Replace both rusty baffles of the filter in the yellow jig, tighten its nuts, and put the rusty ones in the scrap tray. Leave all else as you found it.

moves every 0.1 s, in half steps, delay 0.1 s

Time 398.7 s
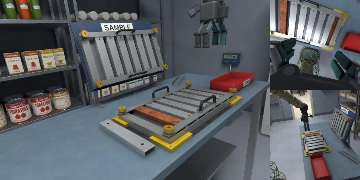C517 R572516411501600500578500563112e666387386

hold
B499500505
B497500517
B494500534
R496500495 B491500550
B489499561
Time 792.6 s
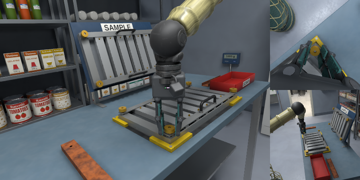C517 R521563355500600500403500524040e606450421

hold
R500494500
R500488500
R498476497500502500500
R494466495500508500500
R480464490500524500500e496484484
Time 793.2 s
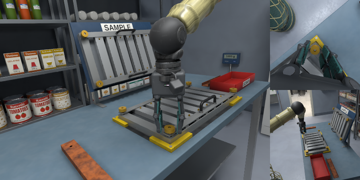C517 R521559355500600500403500525040e607447420

R464470481500546500512e484484467
R445482471500568500500e467486445
R430494461500586500500e455492427
R422500457500598500500e449496416
R420504457500602500500e449500409
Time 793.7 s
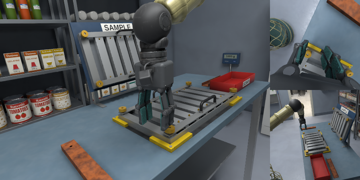C517 R508554348500600500433500574052e598445405

R418502458498604501500e451502405
R418504458500604503500e454510405
R418504458501602502500e454518405
R420504457500602500500e455526404
R424504459500596503500e460530410
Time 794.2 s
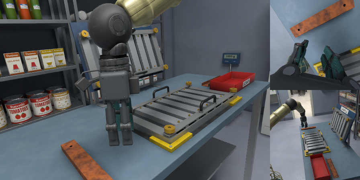C517 R486555336501600500522500597052e585449379

R433504465500586503500e467534420
R450502475501566502500e476530439
R466502483501544502500e485520459
R483502490500524503500
hold
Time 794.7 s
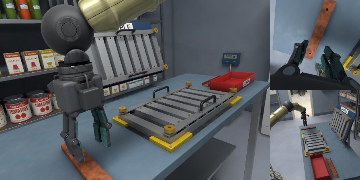C517 R472556329500600500575500566052e579456364

hold
hold
R500502500
R500506500
R498514501
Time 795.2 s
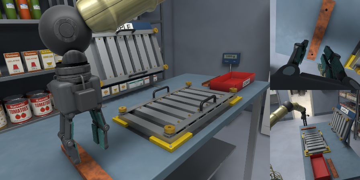C517 R472556329499600500576501565052e579456364

R498526501
R501536502
R501542502
R501544502
R500538500502500499500
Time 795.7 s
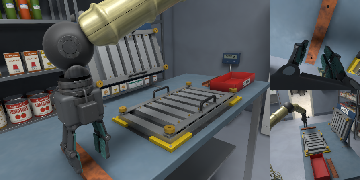C517 R472564329500600500576500565052e577461364

R500530500
R500520500500500500500
R500512500
hold
hold
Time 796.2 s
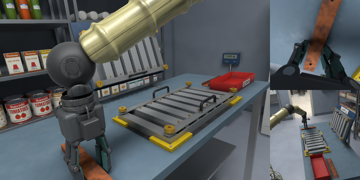C517 R471571329500600500576500565052e576464363

R502500499
hold
hold
hold
R500498500500500500481
hold
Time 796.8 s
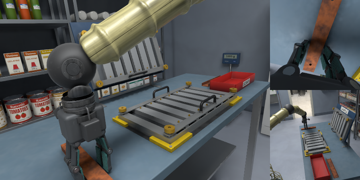C517 R471571329500600500576500565052e576464363

hold
hold
hold
hold
R500498500500500500490
R500494500
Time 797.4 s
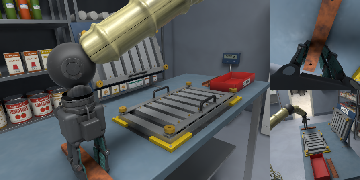C517 R471571329500600500576500565040e576464363

R500488500
R500480500e505492506
R504472502e507486510
R511466509500502500500
R525464521500508500500
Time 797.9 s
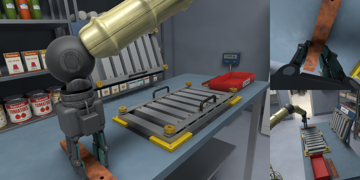C517 R472566330500600500576500565040e577460365

R542464538500514500500
R563466556500518500500
R579466572499522498500e553416563
R589466579499524498500e559416568
R593468581499526498500e564418562
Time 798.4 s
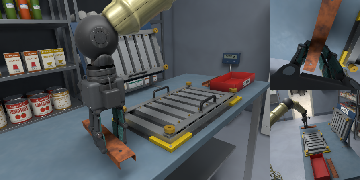C517 R487557343500600500585500552040e589440379

R594474583500526497500e567426555
R594480583502526499500e567432553
R594484583502526499500e567438548
R595486584500526497500e567442545
R595488584500526497500e568448543
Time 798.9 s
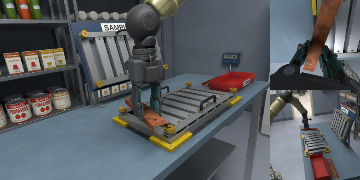C517 R512552365499600500595501530040e608421393

R594488583499526498500e571450540
R595490584500528500500e571454537
R595490584502528499500e572458535
R594490585502526499500e571460533
R594490585500526497500e572464532
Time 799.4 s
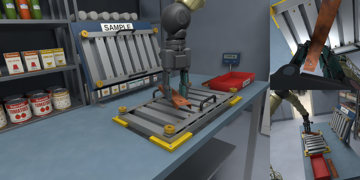C517 R537549387499600500600501505040e627409403

R595492584500528497500e572468532
R595494584502526499500e573470529
R595496584502526499500e570472526
R594498583502526499500e569478524
R592500584502526499500e569482524
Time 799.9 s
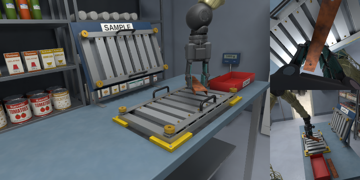C517 R563548410499600500598501481040e647401412

R594502585502528499500e566484524
R594504585500528497500
R595506584500526497500
R595508584502526499500e562494522
R594508583502526499500e562496522
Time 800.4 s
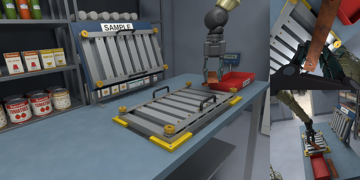C517 R588549432500600499590500457040e666399419

R594510585502526499500e560498521
R594510585502526499500e556500519
R594510585502528499500e556502519
R595508584503528498500e556504519
R589508579503524498500e552506517
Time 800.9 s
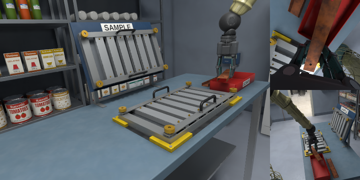C517 R613552455499600499577500436040e684399426

R579506572502522499500
R561504557502518499500
R542502538500512497500
R522500521
R506498508502502499500
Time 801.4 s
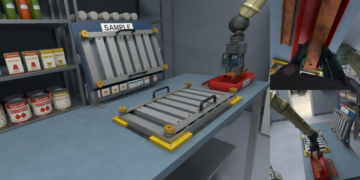C517 R630554469500600499566500424040e693401429

hold
R500498500502500499500
hold
R500500500
R500502497
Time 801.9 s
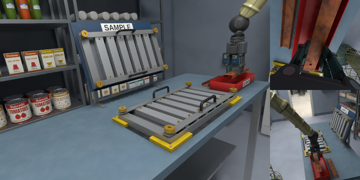C517 R631554470500600500565500424040e692401429

R502508496
R502518496
R503528498e486512515
R502538499e480518520
R502542499e474520519
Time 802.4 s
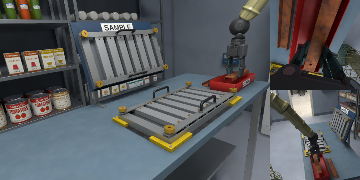C517 R631559469500600500565500424040e688403432

R499542498e473520517
R499536498e476518515
R502528499e479514512
R502518499e487510509
R499510498e492506506
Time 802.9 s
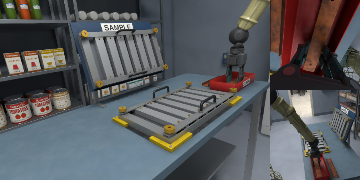C517 R631569470500600500565500424040e683408436

R499504498e496504501
Re500502500
hold
R500502500
hold
R500498500
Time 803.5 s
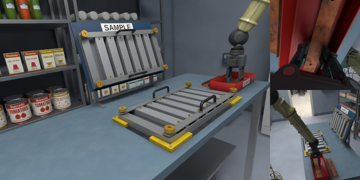C517 R631570469500600500565500424040e682408436

hold
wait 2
R499500498500500500510
R499500498500500500505
hold
hold
